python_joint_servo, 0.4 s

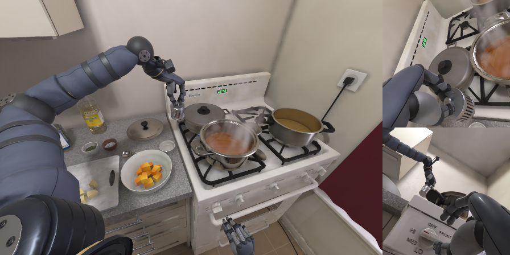R joints 21 16 -86 54 34 83 0, 382 48 821, 50 86 1, 1 -2 100, 35, tips 15 22 125, 23 72 125, 6 72 125, -10 40 66, -21 39 60. L joints 108 74 -87 103 88 -74 19, 533 371 1194, 0 -1 -100, -98 20 0, 6, tips 15 -40 124, 23 -59 125, 7 -63 125, -10 -43 56, -22 -42 51. Torso joints 749. Base. Head 32 38. Camera 124 46 1474, 67 42 -61, 53 -85 0
right.servo_j([0.366, 0.285, -1.496, 0.941, 0.599, 1.457, 0.003])
right.gripper.move(0.035)
right.move_thumb(0.015, 0.022, 0.125)
right.move_index(0.023, 0.072, 0.125)
right.move_middle(0.006, 0.072, 0.125)
right.move_ring(-0.010, 0.040, 0.066)
right.move_little(-0.021, 0.039, 0.060)
left.servo_j([1.891, 1.299, -1.516, 1.798, 1.542, -1.289, 0.329])
left.gripper.move(0.006)
left.move_thumb(0.015, -0.040, 0.124)
left.move_index(0.023, -0.059, 0.125)
left.move_middle(0.007, -0.063, 0.125)
left.move_ring(-0.010, -0.043, 0.056)
left.move_little(-0.022, -0.042, 0.051)
torso.move(0.749)
base.move(0.000, 0.000, 0.000)
head.move(0.558, 0.662)

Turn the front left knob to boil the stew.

right.servo_j([0.366, 0.286, -1.496, 0.942, 0.599, 1.457, 0.003])
right.move_thumb(0.016, 0.022, 0.125)
right.move_ring(-0.010, 0.041, 0.066)
left.servo_j([1.892, 1.299, -1.515, 1.798, 1.542, -1.290, 0.330])
left.gripper.move(0.000)
left.move_thumb(0.018, -0.059, 0.116)
left.move_index(0.022, -0.051, 0.122)
left.move_middle(0.006, -0.052, 0.120)
left.move_little(-0.021, -0.041, 0.051)
